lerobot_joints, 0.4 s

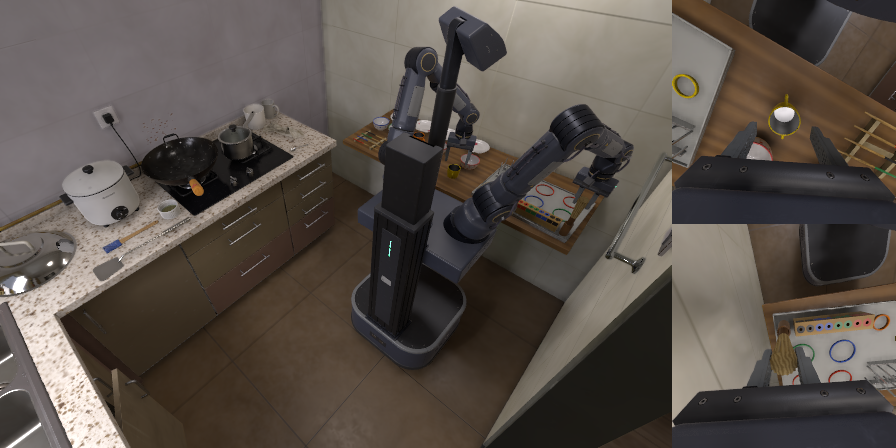R joints 28 1 0 110 -20 58 -16, 330 -415 910, 3 -1 -100, 7 100 0, 32. L joints -25 29 -3 116 -25 46 64, 378 88 832, 0 1 -100, -37 93 0, 76. Torso joints 421. Base. Camera -914 -439 1782, 49 50 -72, 69 -73 -3
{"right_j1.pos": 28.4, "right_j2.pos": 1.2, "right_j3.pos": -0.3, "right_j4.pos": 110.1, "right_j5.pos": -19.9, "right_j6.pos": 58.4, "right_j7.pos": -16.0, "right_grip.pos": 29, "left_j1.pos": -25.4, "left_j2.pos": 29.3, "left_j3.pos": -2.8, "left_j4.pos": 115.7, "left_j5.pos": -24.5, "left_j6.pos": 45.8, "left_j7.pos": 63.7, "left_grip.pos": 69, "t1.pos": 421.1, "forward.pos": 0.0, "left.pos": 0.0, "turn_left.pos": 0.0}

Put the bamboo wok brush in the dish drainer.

{"right_j1.pos": 28.6, "right_j2.pos": 1.5, "right_j3.pos": -0.4, "right_j4.pos": 110.6, "right_j5.pos": -20.1, "right_j6.pos": 57.1, "right_j7.pos": -16.0, "right_grip.pos": 23, "left_j1.pos": -25.4, "left_j2.pos": 29.3, "left_j3.pos": -2.8, "left_j4.pos": 115.7, "left_j5.pos": -24.5, "left_j6.pos": 45.8, "left_j7.pos": 63.7, "left_grip.pos": 69, "t1.pos": 421.1, "forward.pos": -0.1, "left.pos": 0.1, "turn_left.pos": 0.0}
